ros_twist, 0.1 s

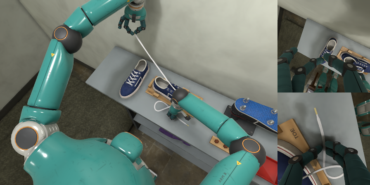R 440 -72 801, 0 0 -100, -94 35 0, 7, tips 0 -12 145, 12 11 146, -12 12 147. L 601 258 1114, 0 20 -98, 38 -91 -18, 30, tips 0 8 144, 12 -72 147, -12 -6 145. Base. Camera 144 -131 1693, 31 31 -90, 54 -84 -10

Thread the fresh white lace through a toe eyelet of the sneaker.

right_twist: {linear: {x: 0.003, y: -0.005, z: -0.006}, angular: {x: 0.00, y: 0.00, z: 0.00}}
right_gripper: {position: 0.007}
right_thumb: {thumb_x: 0.000, thumb_y: 0.000, thumb_z: 0.000}
right_index: {index_x: 0.000, index_y: 0.000, index_z: 0.000}
right_middle: {middle_x: 0.000, middle_y: 0.000, middle_z: 0.000}
left_twist: {linear: {x: 0.000, y: 0.000, z: 0.000}, angular: {x: 0.00, y: 0.00, z: 0.00}}
left_gripper: {position: 0.029}
left_thumb: {thumb_x: 0.000, thumb_y: 0.000, thumb_z: 0.000}
left_index: {index_x: 0.000, index_y: 0.000, index_z: 0.000}
left_middle: {middle_x: 0.000, middle_y: 0.000, middle_z: 0.000}
cmd_vel: {linear: {x: 0.000, y: 0.000}, angular: {z: 0.00}}
